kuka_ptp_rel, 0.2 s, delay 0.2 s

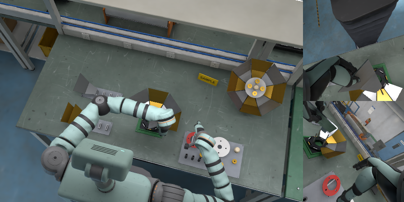R joints 7 54 -4 131 75 -95 52, 393 -295 202, 0 0 -100, 97 25 0, 81, tips 13 -10 103, 17 85 106, 3 88 105. L joints 89 5 -72 81 -139 115 86, 379 -106 239, 55 36 -75, 64 39 66, 0, tips 12 -34 104, 20 -45 105, 5 -45 105. Torso joints 336. Base. Camera -142 -235 1718, 39 12 -91, 27 -96 -1

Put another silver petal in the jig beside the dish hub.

R: PTP_REL {A1 0.16, A2 0.08, A3 -0.02, A4 0.05, A5 0.14, A6 -0.14, A7 0.18}
L: PTP_REL {A1 0.60, A2 -2.46, A3 -4.29, A4 -4.00, A5 4.42, A6 -6.07, A7 5.21}
